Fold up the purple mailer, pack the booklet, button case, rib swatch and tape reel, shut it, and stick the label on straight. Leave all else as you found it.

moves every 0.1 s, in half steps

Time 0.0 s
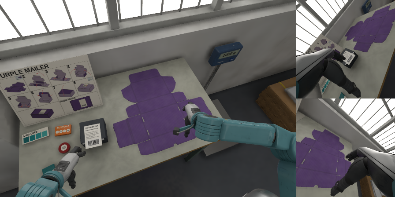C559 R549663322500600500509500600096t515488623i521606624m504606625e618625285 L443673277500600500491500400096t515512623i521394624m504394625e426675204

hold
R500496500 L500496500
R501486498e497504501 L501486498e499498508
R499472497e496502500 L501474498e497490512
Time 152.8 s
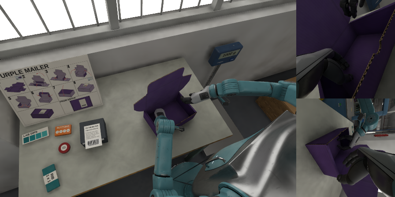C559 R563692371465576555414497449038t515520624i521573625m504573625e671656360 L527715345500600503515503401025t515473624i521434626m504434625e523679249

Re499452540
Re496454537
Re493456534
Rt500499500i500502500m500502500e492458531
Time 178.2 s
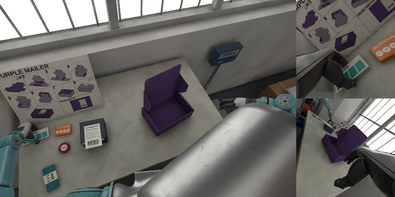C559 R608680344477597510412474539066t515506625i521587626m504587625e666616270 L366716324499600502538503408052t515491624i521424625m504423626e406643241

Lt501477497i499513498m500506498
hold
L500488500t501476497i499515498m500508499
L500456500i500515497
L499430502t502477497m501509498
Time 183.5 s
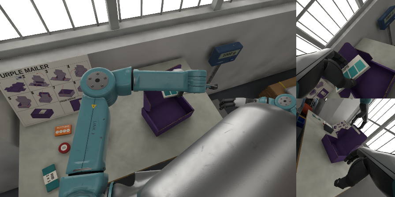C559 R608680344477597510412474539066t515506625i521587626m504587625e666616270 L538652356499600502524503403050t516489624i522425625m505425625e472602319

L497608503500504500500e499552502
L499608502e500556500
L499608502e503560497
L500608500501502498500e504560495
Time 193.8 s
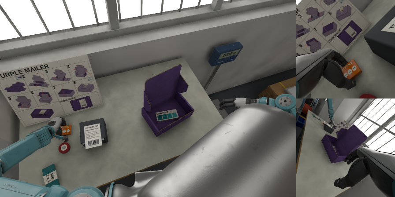C559 R608680344477597510412474539066t515506625i521587626m504587625e666616270 L400716331500600502519502402054t515490624i521421625m504421626e399618255

Lt500493500i500505500m500505500
Lt501495500i500502499m500500499
Lt501486498i500505498m500502498
Lt502478497i500511498m500505498
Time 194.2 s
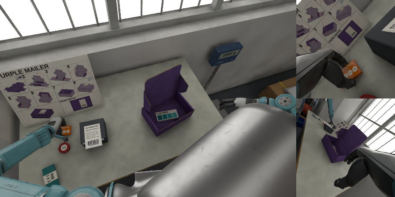C559 R608680344477597510412474539066t515506625i521587626m504587625e666616270 L400716331500600502519502402049t515489624i521426625m504425625e399618255

Lt502477497i500512498
L497496503t502476497i500513498m500508499
L497468503i499513497
L497438503t501477496i499514497m500508498
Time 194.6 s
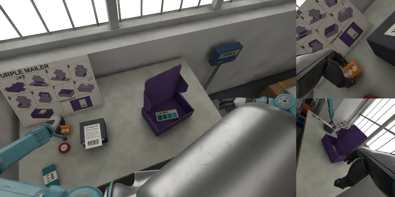C559 R608680344477597510412474539066t515506625i521587626m504587625e666617270 L399712332500600502519503402047t515487624i521426625m504425626e399616254

L500422500502500501500
L501420498
L500422500
L502430501
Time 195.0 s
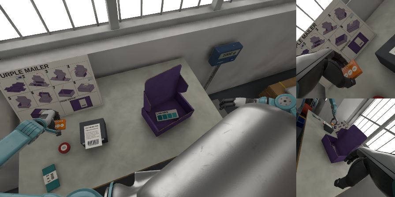C559 R608680344477597510412474539066t515506625i521587626m504587625e666616270 L399695331499600503519503402047t515487624i521426625m504425625e397612245

L502456501
L500484500
hold
L500500500
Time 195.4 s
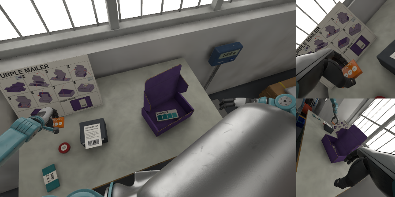C559 R608680344477597510412474539066t515506625i521587626m504587625e666616270 L399691331499600503519503402047t515487624i521426625m504425625e397611242

L503496499
L516478493
L533458487
L542450482
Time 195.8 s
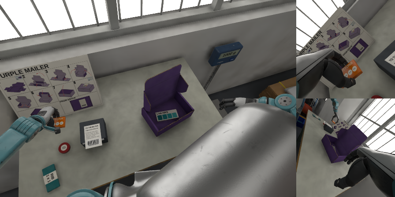C559 R608680344477597510412474539066t515506625i521587626m504587625e666616270 L404685329499600503519503402047t515487624i521426625m504425625e398610238

L539452483
L524470488
hold
hold
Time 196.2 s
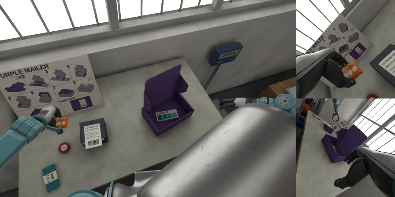C559 R608680344477597510412474539066t515506625i521587626m504587625e666616270 L408680327499600503519503402047t515487624i521426625m504425625e398610234

L499500502
B500499501
B501492505
B503481513
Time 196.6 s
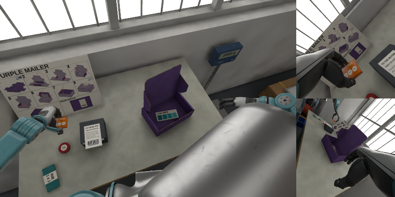C559 R609680345477597510411475538066t515506625i521587626m504587625e667616271 L409680326500600503520503402047t515487624i521426625m504425625e399610234

B506467523
B508456531
B510447537
B511443541
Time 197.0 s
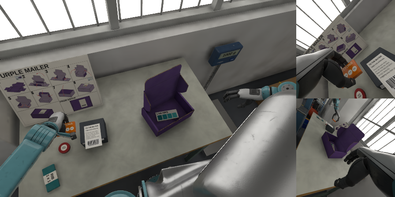C559 R618680358476597508408475529066t515506625i521587626m504587625e681616288 L421680319499600503530503405047t515487624i521426625m504425625e418610227

B511441542
B511443541
B510448537
B508457531
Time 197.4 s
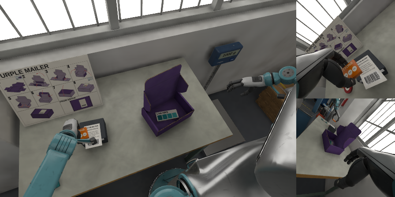C559 R626680375475597505405474518066t515506625i521587626m504587625e698616313 L435680312498600503541503409047t515487624i521426625m504425625e444610220

B506468523
B504480514
B501493506
hold
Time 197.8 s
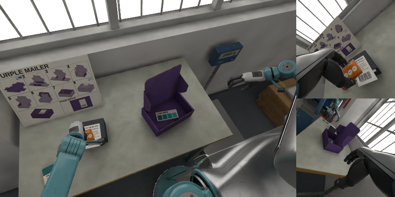C559 R628680380474597504404474514066t515506625i521587626m504587625e704616324 L440680310498600503545503411047t515487624i521426625m504425625e455610218

hold
L500500500
hold
hold
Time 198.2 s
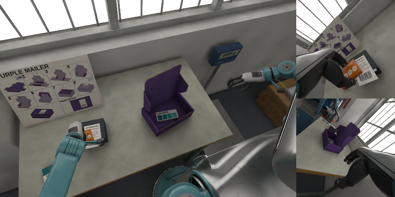C559 R628680380475597504404474514066t515506625i521587626m504587625e703616324 L439680310499600503545503411047t515487624i521426625m504425625e454610218

hold
Lt500477496
hold
hold
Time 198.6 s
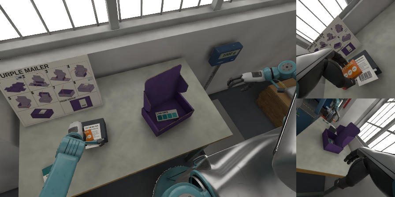C559 R628680380475597504404474514066t515506625i521587626m504587625e703616324 L439680310499600503545503411047t514487624i521426625m504425625e454610218

L500492500
L500456500500504500500
L500416500500508500500
L500396500500508500500
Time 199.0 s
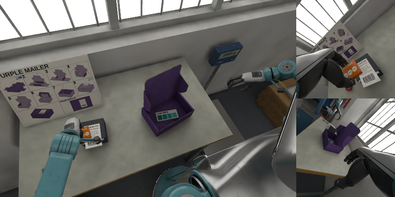C559 R628680380475597504404474514066t515506625i521587626m504587625e703616324 L439668310498600503542504409047t514487624i521426625m504425625e455609215

L500394500500508500500
L502394501500510500500
L509398506498510499500
L533414520498510499500
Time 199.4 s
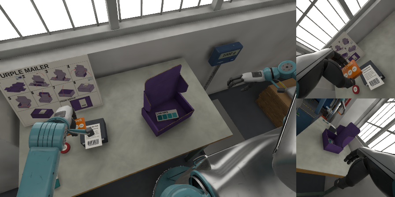C559 R628680380475597504404474514066t515506625i521587626m504587625e703616324 L441646311499600503535503406047t514487624i521426625m504425625e456608214

L557436536500510500500
L577464546500510500500
L585486551500510500500
L590498555500508500500
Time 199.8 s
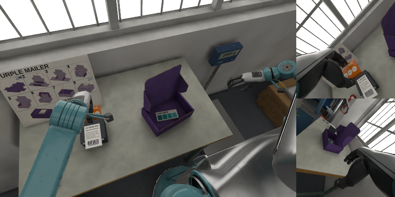C559 R628680380475597504404474514066t515506625i521587626m504587625e703616324 L457639321499600503528503404047t514487624i521426625m504425625e452606224

L590502555501508498500
Re500502500 L592500556501510498500e486484578
L593500554500510500500
L591498553500508500500
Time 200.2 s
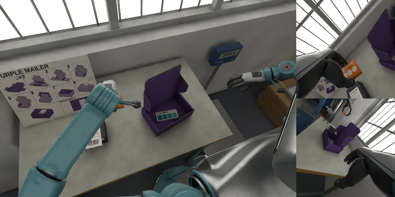C559 R628680380475597504404474514066t515506625i521587626m504587625e703617324 L477639333499600503522503402047t514487624i521426625m504425625e449603241

L591502552500508500500
L594500546500510500500
L598500539501510498500e514482589
L601500527501508498500e520480585
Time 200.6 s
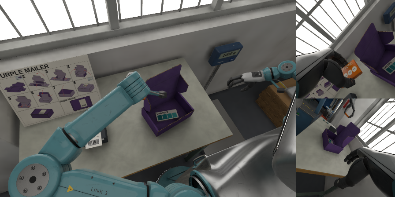C559 R628680380475597504404474514066t515506625i521587626m504587625e703617324 L498639342500600503515503401047t514487624i521426625m504425625e450600261

L604500515500508500500t502477496e523484582
L604500503500510500500e532484582
L606500493501508498500e536480577
L605500486501508498500
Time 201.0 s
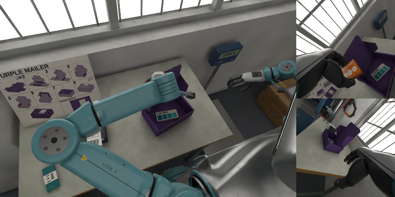C559 R628680380475597504404474514066t515506625i521587626m504587625e703617324 L521639342500600503510503401047t514487624i521426625m504425625e457596279

L604500483500508500500
L605502486500508500500
L601508489500510500500
L580534500500512500500
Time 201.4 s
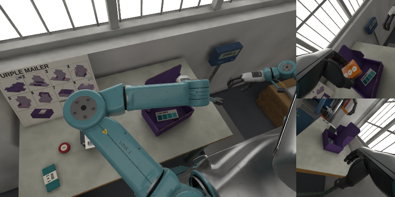C559 R628680380475597504404474514066t515506625i521587626m504587625e703617324 L542641340500600503503503400047t514487624i521426625m504425625e469593296

L551564514500512500500e539530543
L517586526501510498500e512550520
L491594533501510498500e492560499
L477598536501510498500e483562489
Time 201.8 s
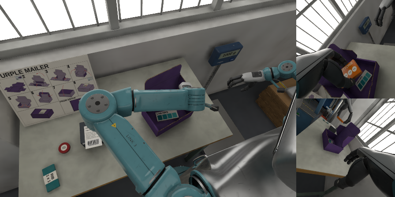C559 R628680380475597504404474514066t515506625i521587626m504587625e703617324 L545659345500600503495503400047t514487624i521426625m504425625e473602302

L473598536500508500500e484558487
L473598536500508500500e488558487
L474596537500510500500e493554486
L475598535500510500500e499552491
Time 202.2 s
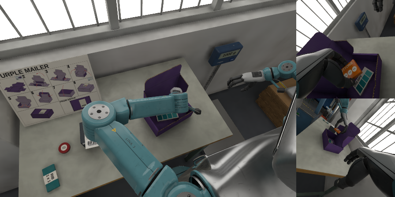C559 R628680380475597504404474514066t515506625i521587626m504587625e703617324 L540680353500600502488502401047t514487624i521426625m504425625e471614300

L476592533503508499500e501548492
L483558521t503477496
L490520509
L495502502
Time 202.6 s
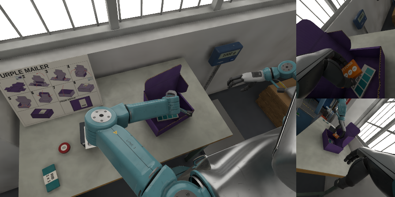C559 R628680380475597504404474514066t515506625i521587626m504587625e703617324 L538690357501600503486503401047t515487624i521426625m504425625e471621299

hold
hold
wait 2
L498498499
L498498499499500502500
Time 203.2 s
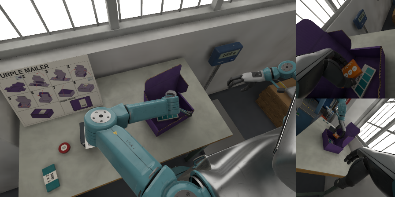C559 R628680380475597504404474514066t515506625i521587626m504587625e703617324 L537690357501600503486503401047t515487624i521426625m504425625e471621298

hold
hold
hold
L500542500
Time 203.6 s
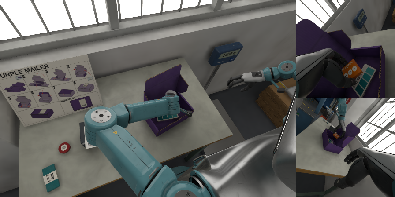C559 R628680380475597504404474514066t515506625i521587626m504587625e703617324 L537691357500600503486503401047t515487624i521426625m504425625e471621299

L500582500
L501590498500502500500
L501576498e514542497
L501558498
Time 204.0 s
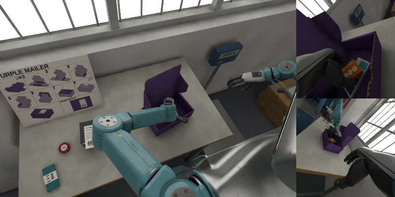C559 R628680380475597504404474514066t515506625i521587626m504587625e703617324 L537709357500600503485503401047t515487624i521426625m504425625e474631298

L500542500t500483498i500511498m500506499
L500522500t500494500i500504500m500502500
L500508500t500501500i500499500m500499500
Lt500501500i500499500m500499500
Lt500501500i500498500m500498500
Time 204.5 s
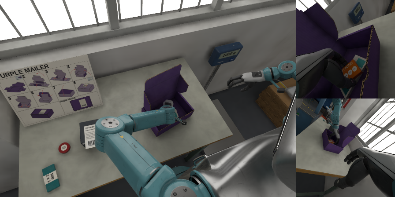C559 R628680380475597504404474514066t515506625i521587626m504587625e703617324 L537713357500600503485503401051t515489625i521424626m504424626e476635298

Lt500502500i500498500m500498500
Lt500505500i500493500m500493500
Lt500505500i500492500m500492500
Lt500502500
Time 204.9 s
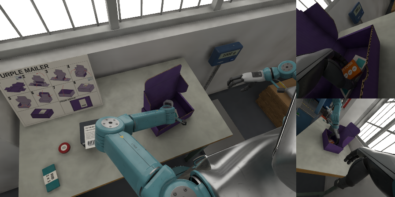C559 R628680380475597504404474514066t515506625i521587626m504587625e703617324 L537713357500600503485503401062t515494625i521417626m504417626e476635298

Lt500499500
Lt500498500
Lt500498500
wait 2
L500454500t500502500i500497500m500497500
L500408500e479442504
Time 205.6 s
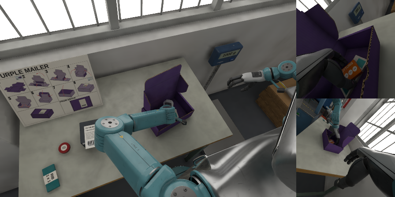C559 R628680380475597504404474514066t515506625i521587626m504587625e703617324 L537709357500600503485503401062t515492625i521415626m504415626e475633298

L500388500e478428506
L500396500e484432507
L502436501
L500478500
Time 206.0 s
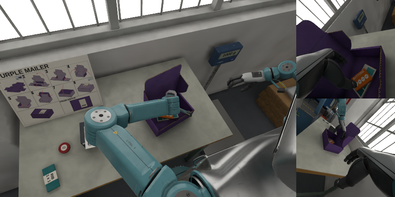C559 R628680380475597504404474514066t515506625i521587626m504587625e703617324 L537689357500600503485503401066t515494625i521413626m504412626e471620299

L500498500
hold
L501492498500498500500t500503500i500497500m500497500
L504456491500486500500t500504500i500496500m500496500
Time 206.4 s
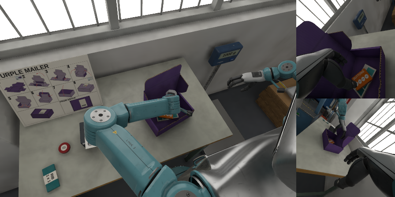C559 R628680380475597504404474514066t515506625i521587626m504587625e703617324 L537688357500600503486503401067t515494625i521412626m504412626e471620299

L507416481500472500500
L510396474500466500500e509450516
L511394472500466500500e514444519
L510394474498466499500e520440521
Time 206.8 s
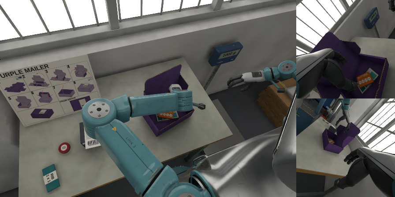C559 R628680380475597504404474514066t515506625i521587626m504587625e703617324 L539668352500600504508504400074t515497625i521409626m504409626e472611301

L510394474498466499500e525440523
L510396470499466502500e528440522
L506398464499468502500e529430514
Re501498498 L502402451499470502500e524406499
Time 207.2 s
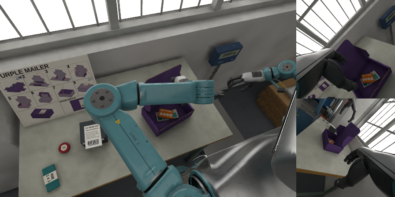C559 R628680380475597504404474514066t515506625i521587626m504587625e703617324 L541646345499600503532504405074t515497625i521409626m504409626e477597305

L493412441498470499500e517386479
L477428439498470499500e506386457
L456448448497470501500e493402441
L437484490497470501500e480454453
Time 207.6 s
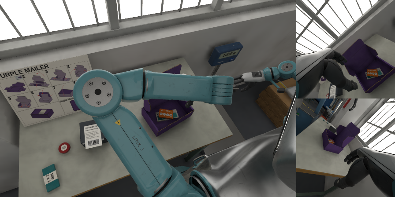C559 R628680380475597504404474514066t515506625i521587626m504587625e703617324 L536631333498600503552503415074t515497625i521409626m504409626e478575297

L422516534500470500500
L411534546500470500500
L405540533500470500500
L400540512500470500500
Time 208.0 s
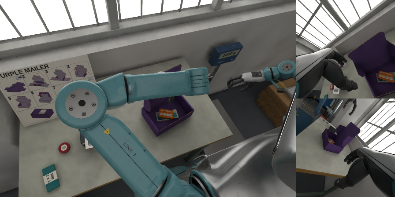C559 R628680380475597504404474514066t515506625i521587626m504587625e703617324 L518636340498600502570503428074t515497625i521409626m504409626e470579291

L400540497499472502500e453530455
L399542488499472502500e455528450
L401540484502472501500e457534446
L401540478502472501500e460534443
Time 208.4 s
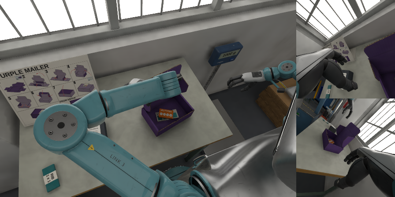C559 R628680380475597504404474514066t515506625i521587626m504587625e703617324 L496645338498600502583502444074t515497625i521409626m504409626e460587280

L403540472499472502500e465530443
L406540467499470502500e469530442
L409542457500470500500e471536437
L415542449502470501500e474536431
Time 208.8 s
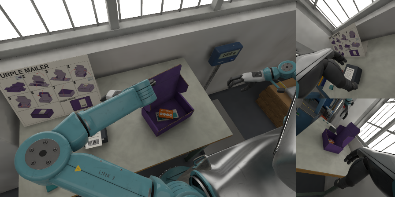C559 R628680380475597504404474514066t515506625i521587626m504587625e703617324 L476654331498600501593502464074t515497625i521409626m504409626e453594267

L420542442501470503500e479534434
L425542435499472502500e483532429
L426542432500472500500e489532425
L426542432500470500500e494536424
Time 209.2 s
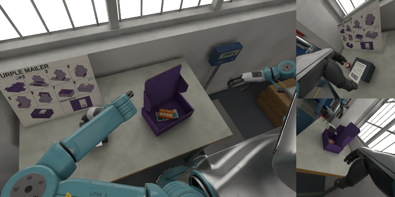C559 R628680380475597504404474514066t515506625i521587626m504587625e703617324 L459663317498600501599503485074t515497625i521409626m504409626e449601251

L426542432499470502500e498534430
L426540432499472502500e503526434
L426540432500472500500
L428540432500472500500
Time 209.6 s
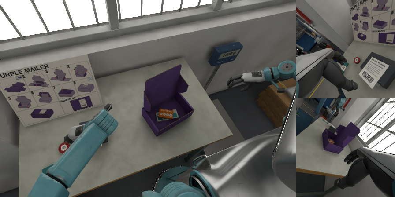C559 R628680380475597504404474514066t515506625i521587626m504587625e703617324 L443672303497600500600503506074t515497625i521409626m504409626e449607236

L427542430499470502500
L426542432499470502500
L426542432500470500500
L426540432500472500500
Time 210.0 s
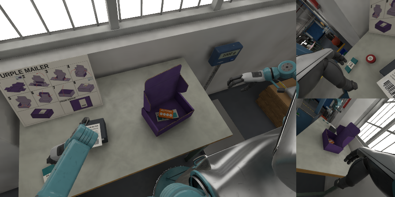C559 R628680380475597504404474514066t515506625i521587626m504587625e703617324 L427681288498600499596502528074t515497625i521409626m504409626e452610226

L426540432499472502500
L428542432499472502500
L433538437500472500500
L458522460502482501500
